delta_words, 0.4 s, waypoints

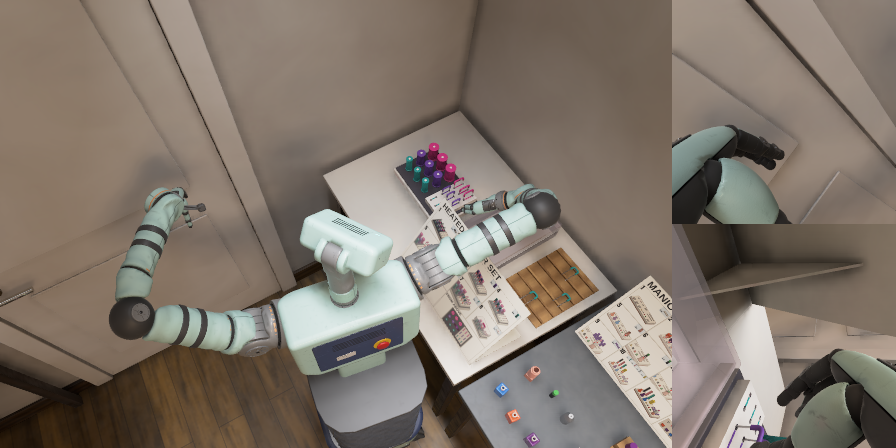R 323 1490 885, -29 78 55, -94 -13 -31, 24, tips 13 14 105, 13 64 106, 6 37 62. L -520 1203 745, 0 100 0, 32 0 -95, 81, tips 13 10 103, 18 -89 104, 3 -90 105. Base. Camera 1617, -7 87 49, 100 8 0

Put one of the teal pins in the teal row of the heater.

R right 55 up 1 near 74 tipnear 18 cw 18 tipleft 6 close 1t500499500i500500500m500500500 L right 0 tipaway 0 B500500501
